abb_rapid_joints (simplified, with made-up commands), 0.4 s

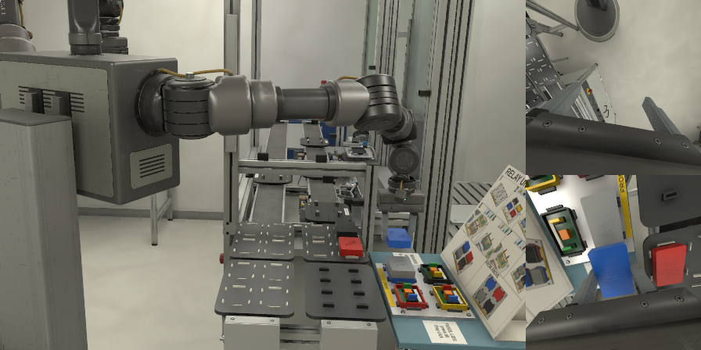R joints 93 45 -121 61 -66 15 79, 584 -510 79, 0 0 -100, -50 87 0, 55. L joints -19 142 49 126 -67 47 168, 376 292 437, 0 0 -100, 0 100 0, 110. Torso joints 936. Base. Camera -732 -928 598, 82 51 -26, 54 -84 2
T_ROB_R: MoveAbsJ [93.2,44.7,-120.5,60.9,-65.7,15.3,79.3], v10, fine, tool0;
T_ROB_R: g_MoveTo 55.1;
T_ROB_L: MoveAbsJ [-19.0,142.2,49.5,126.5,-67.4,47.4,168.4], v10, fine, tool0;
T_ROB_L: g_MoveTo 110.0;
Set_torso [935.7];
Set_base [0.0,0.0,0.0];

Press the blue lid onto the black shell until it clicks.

T_ROB_R: MoveAbsJ [91.6,46.8,-124.6,47.1,-64.8,22.7,65.5], v300, fine, tool0;
T_ROB_R: g_MoveTo 45.2;
T_ROB_L: MoveAbsJ [-19.1,142.2,49.4,126.4,-67.4,47.4,168.4], v10, fine, tool0;
